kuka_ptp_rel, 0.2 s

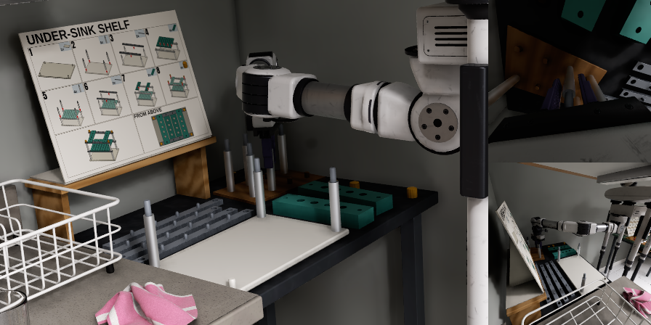R joints -7 94 93 61 85 89 96, 840 -267 940, 0 -1 -100, -50 86 -1, 33. Torso joints 663. Base. Camera -320 1098 1406, 65 -72 -25, -75 -65 -9

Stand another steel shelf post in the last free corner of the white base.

GRIP(0.2)
